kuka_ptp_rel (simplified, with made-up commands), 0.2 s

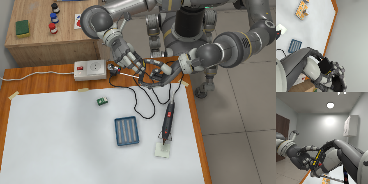R joints 87 75 -8 106 97 -48 31, 715 -332 409, 46 66 -59, 83 -9 55, 68, tips 13 -1 105, 19 79 105, 6 80 105, -9 36 47, -18 35 43. L joints 138 -7 -72 56 115 -41 116, 737 -323 405, -24 -95 21, -50 30 81, 56, tips 13 -5 105, 20 -74 106, 5 -74 105, -8 -34 56, -17 -33 50. Torso joints 81. Camera 1249 -363 1116, -53 2 -85, 7 100 -3

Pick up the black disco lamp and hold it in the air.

R: PTP_REL {A1 0.05, A2 0.01, A3 0.01, A4 0.02, A5 -0.01, A6 -0.02, A7 0.03}
R: GRIP(53.5)
L: PTP_REL {A1 0.43, A2 -0.34, A3 -0.49, A4 -0.44, A5 0.68, A6 0.27, A7 -0.19}
L: GRIP(56.9)
